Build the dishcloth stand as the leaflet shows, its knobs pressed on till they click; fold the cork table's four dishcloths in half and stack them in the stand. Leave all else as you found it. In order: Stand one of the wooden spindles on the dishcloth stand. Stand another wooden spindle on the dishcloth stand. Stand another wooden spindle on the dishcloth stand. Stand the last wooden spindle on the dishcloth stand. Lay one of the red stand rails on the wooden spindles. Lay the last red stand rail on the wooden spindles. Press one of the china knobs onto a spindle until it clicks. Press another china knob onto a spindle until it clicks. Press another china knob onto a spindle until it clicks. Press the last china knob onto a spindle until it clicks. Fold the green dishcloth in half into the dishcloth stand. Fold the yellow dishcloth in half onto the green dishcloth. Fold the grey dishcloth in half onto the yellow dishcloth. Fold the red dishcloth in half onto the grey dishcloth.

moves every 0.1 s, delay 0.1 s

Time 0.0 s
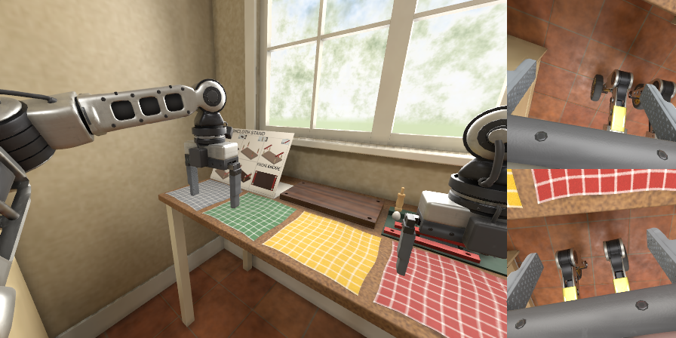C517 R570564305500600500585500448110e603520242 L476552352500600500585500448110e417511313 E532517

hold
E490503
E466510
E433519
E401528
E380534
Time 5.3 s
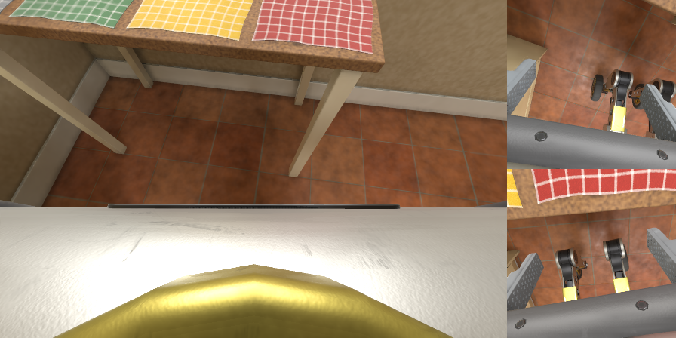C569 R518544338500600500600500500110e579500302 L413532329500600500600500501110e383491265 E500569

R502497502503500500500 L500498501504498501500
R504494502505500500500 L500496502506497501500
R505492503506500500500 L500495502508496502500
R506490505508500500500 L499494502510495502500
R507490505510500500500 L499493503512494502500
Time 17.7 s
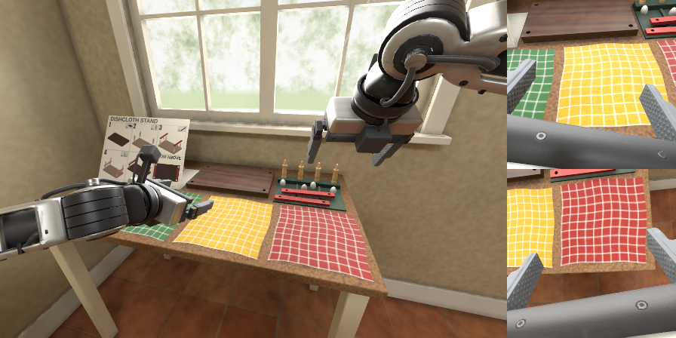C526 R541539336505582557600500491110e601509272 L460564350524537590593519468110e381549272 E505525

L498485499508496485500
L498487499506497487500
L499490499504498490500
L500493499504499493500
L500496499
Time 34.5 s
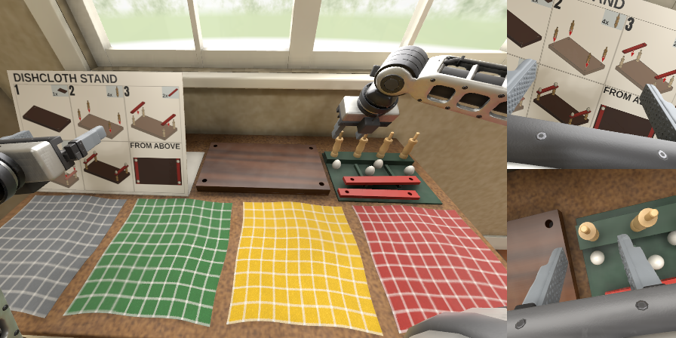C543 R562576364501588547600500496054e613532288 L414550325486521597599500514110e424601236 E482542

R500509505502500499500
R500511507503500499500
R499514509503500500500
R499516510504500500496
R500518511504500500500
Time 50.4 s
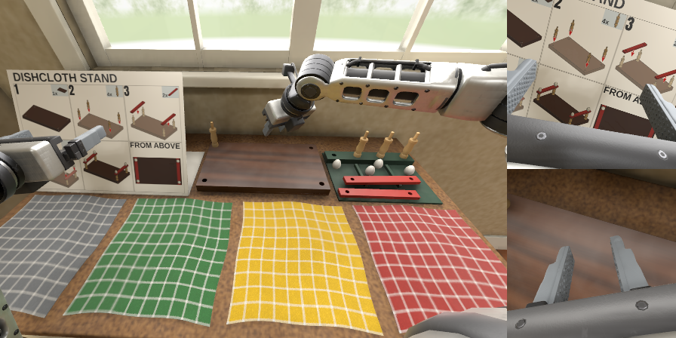C543 R518577371476582552591500542039e594529307 L414550325486521597599500514110e424601236 E482542

R548500494500510500500
R547500494500511500500
R547500493500511500500
R547500493500511500500
R548500493499511499500
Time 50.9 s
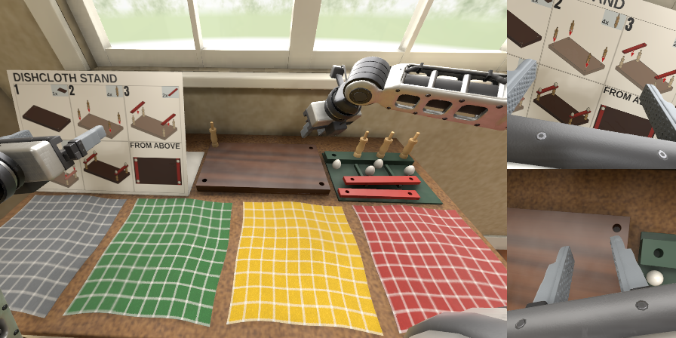C543 R544576367487581556597500522039e609531293 L414550325486521597599500514110e424601236 E482542

R548500494499511499500
R547500493500510500503
R547500493500510500500
R546501494500511500500
R539507499500509500500
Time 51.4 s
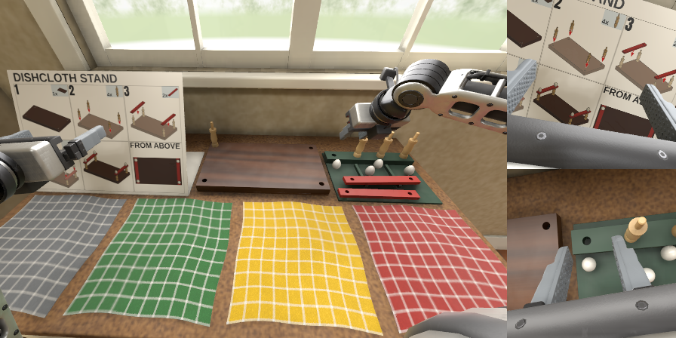C543 R570577363499582557600500502042e619533277 L414550325486521597599500514110e424601236 E482542

R530514506500507500500
R517521513
R506525517
R501525517
R500520514
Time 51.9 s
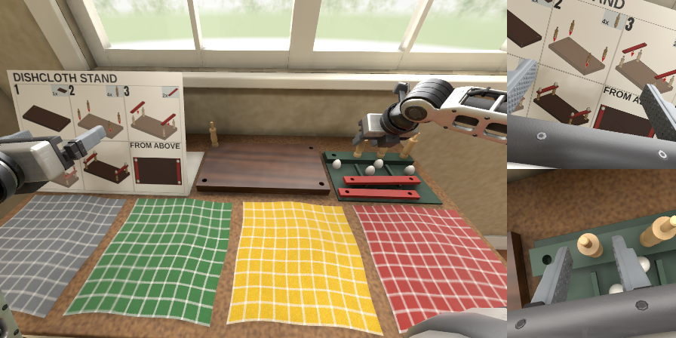C543 R579588370502582557600500496042e618534279 L414550325486521597599500514110e424601236 E482542

R500515510
R500510507
R499505504
hold
hold
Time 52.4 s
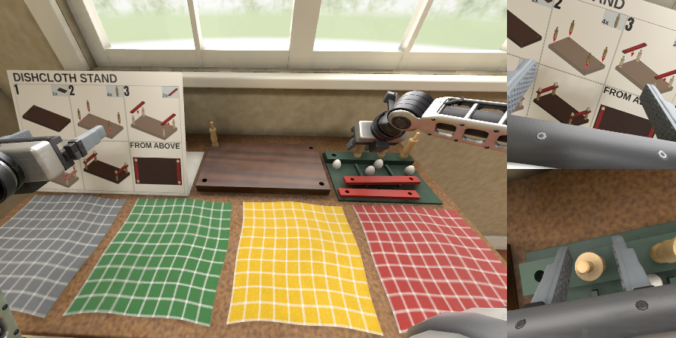C543 R579593373502582557600500496042e616535282 L414550325486521597599500514110e424601236 E482542

hold
R501500500500500500489
hold
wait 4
R500500500500500500468
hold
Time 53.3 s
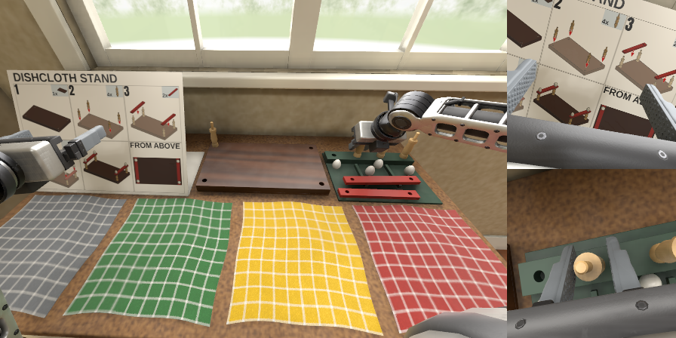C543 R579593373502582557600500496020e616535282 L414550325486521597599500514110e424601236 E482542

hold
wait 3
R500498500
R500496500
R500493500
R500492500
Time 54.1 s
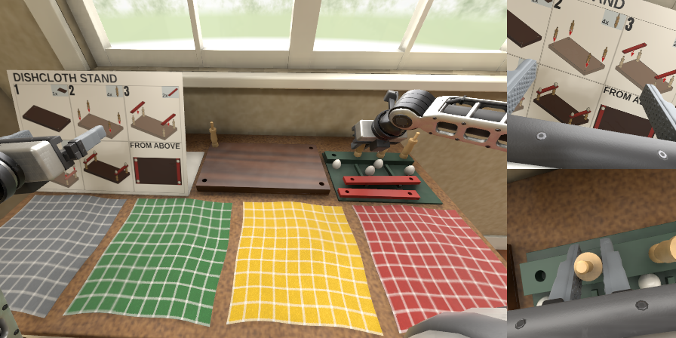C543 R579591373502582557600500496019e617535282 L414550325486521597599500514110e424601236 E482542

R500491500
R500490500
R500490500
R500490500
R498487501
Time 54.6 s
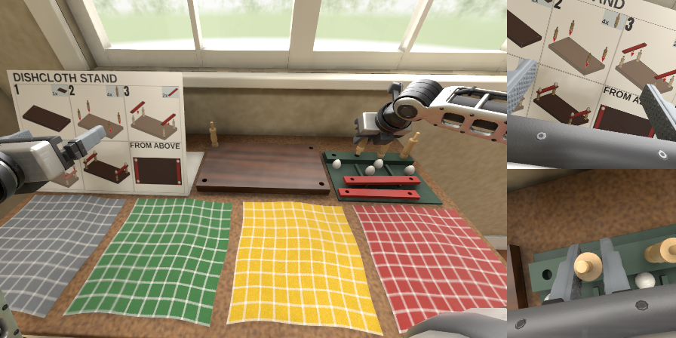C543 R579586373502582557600500496019e617534281 L414550325486521597599500514110e424601236 E482542

R494486502e498494504 Le500500499
R484491504
R475497507
R467501509
R463500511
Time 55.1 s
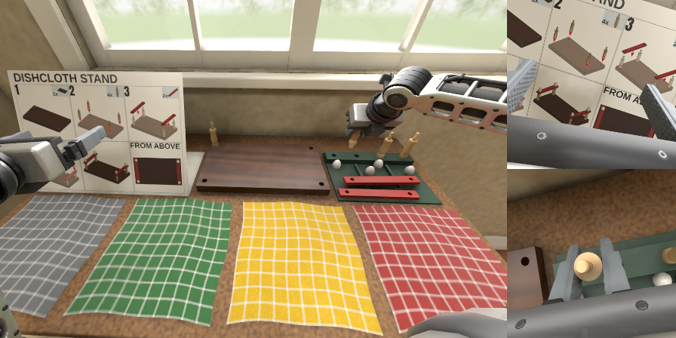C543 R568582376502582557600500496019e612532289 L414550325486521597599500514110e424601236 E482542

R461501511
R461501511
R465501510
R470501508
R479505505
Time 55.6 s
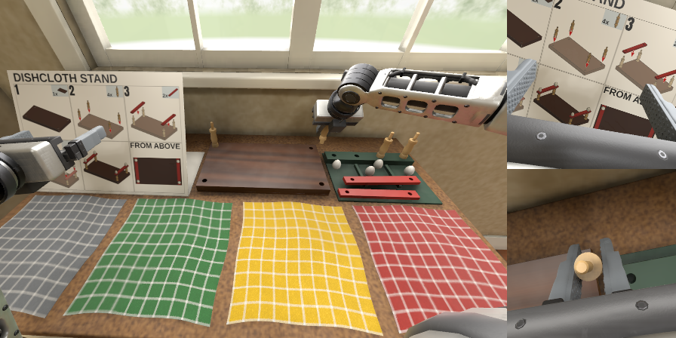C543 R549583382502582557600500496019e601532302 L414550325486521597599500514110e424601236 E482542

R487508504
R494510502
R499509500
R500506500
R500502500
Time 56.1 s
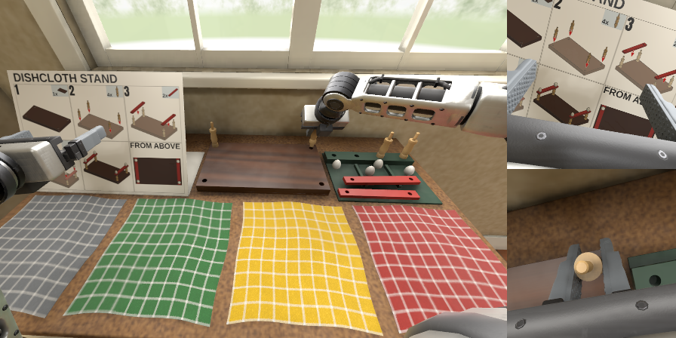C543 R545587383502582557600500496019e598533304 L414550325486521597599500514110e424601236 E482542

hold
hold
R500501500e499496500
R500502500
R500503500
R500503500
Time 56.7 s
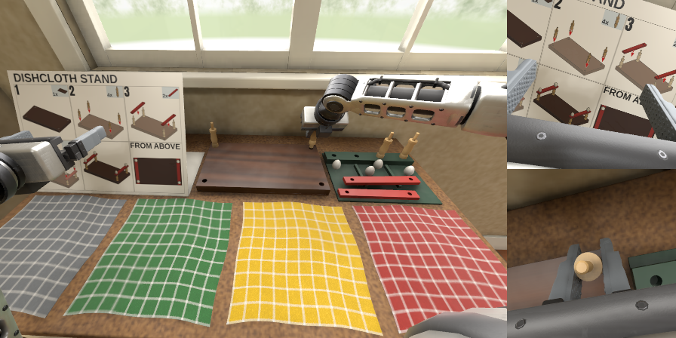C543 R545588383502582557600500496019e598532304 L414550325486521597599500514110e424601236 E482542

R500503500
R500503500
R500503500
R500503499
hold
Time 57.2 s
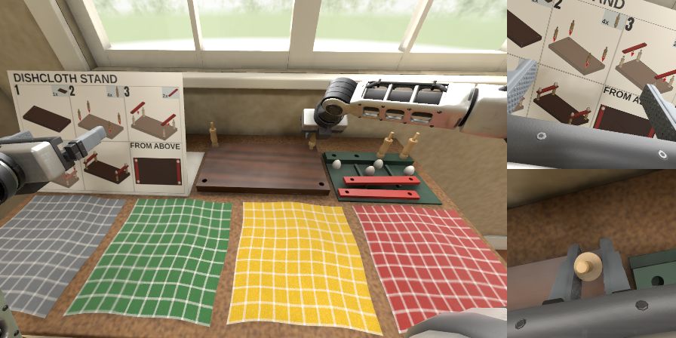C543 R545589383502582557600500496019e598533304 L414550325486521597599500514110e424601236 E482542

hold
hold
R500502500
R500503500
R500504500
R500505500
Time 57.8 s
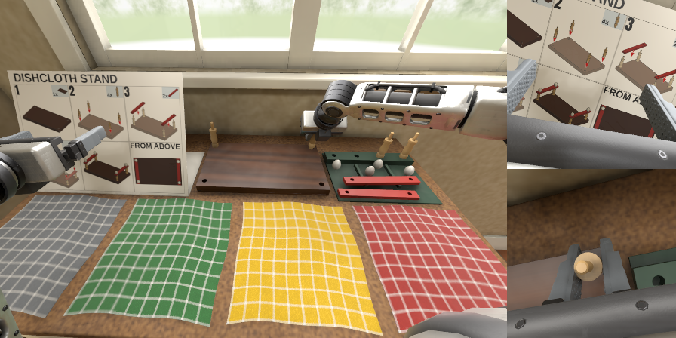C543 R545591383502582557600500496019e598533304 L414550325486521597599500514110e424601236 E482542

R500505500
R500504500
R500503500
R500502500
R500503500
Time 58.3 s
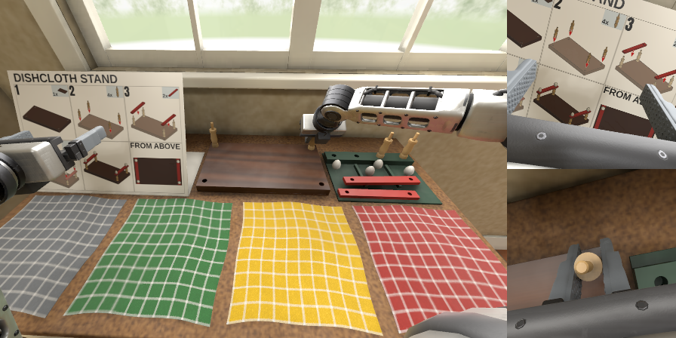C543 R545593383502582558600500496019e598534305 L414550325486521597599500514110e424601236 E482542

R500504500
hold
hold
R500502500500500500520
R500501500
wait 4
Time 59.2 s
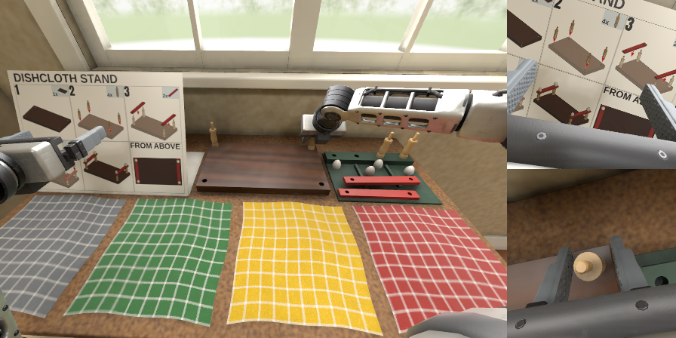C543 R545593383502582558600500496039e598534305 L414550325486521597599500514110e424601236 E482542

R500497498
R500493495
R500488492
R500485490
R499481488
R499479486
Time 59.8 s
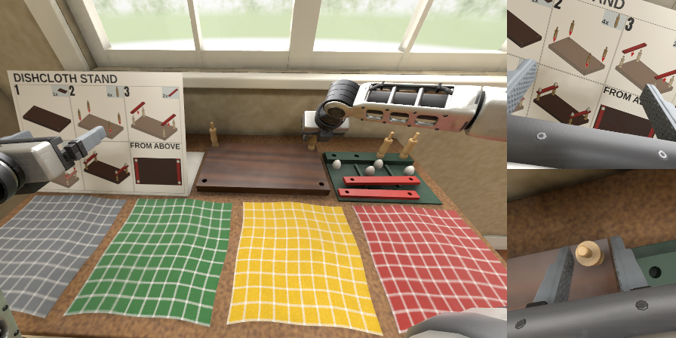C543 R545587379502582558600500496039e601532302 L414550325486521597599500514110e424601236 E482542

R500480486
R500484488
R499488492
R499492494
hold
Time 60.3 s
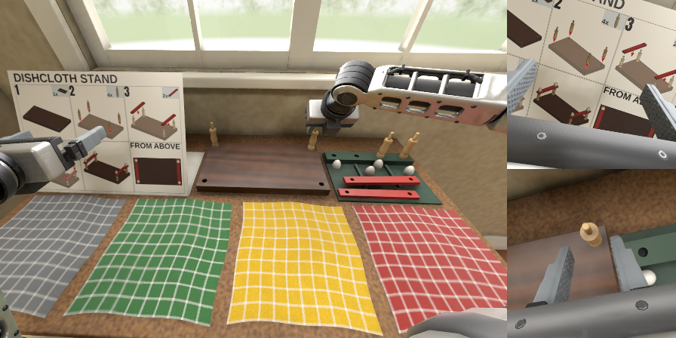C543 R545578373502582558600500496039e603531300 L414550325486521597599500514110e424601236 E482542

hold
R500500500
hold
R501500500
R505500499
R510500498
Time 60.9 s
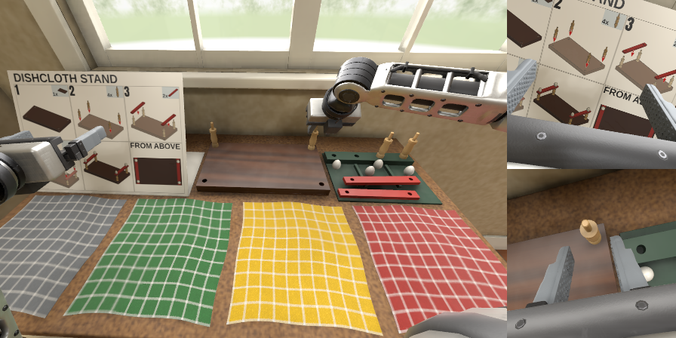C543 R545577372502582558600500496039e603530299 L414550325486521597599500514110e424601236 E482542

R516500497
R521500496
R528499494
R533499493
R539500492
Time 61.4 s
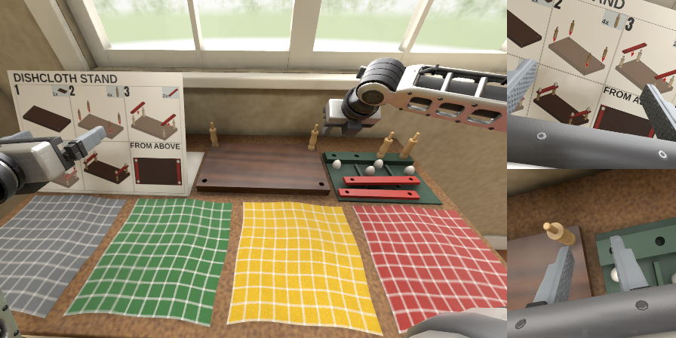C543 R559577369502582558600500496039e612532289 L414550325486521597599500514110e424601236 E482542

R543500491
R545499490
R545499490
R545500491
R544501492499500500503
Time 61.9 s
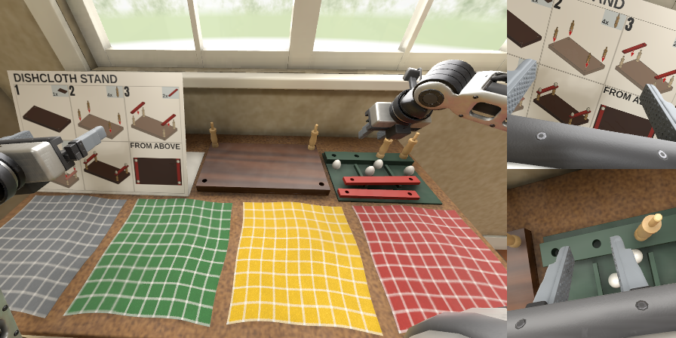C543 R583577364502582558600500496039e621534271 L414550325486521597599500514110e424601236 E482542

R537506498
R527514505e501504492
R515522512
R506526517
R501524517
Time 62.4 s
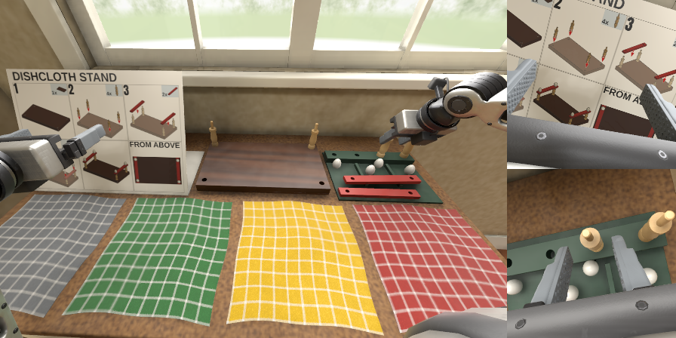C543 R596583367502582557600501496042e622534268 L414549325486521597599500514110e424601236 E482542

R500520514
R500514510
R500510507
R500505504
hold
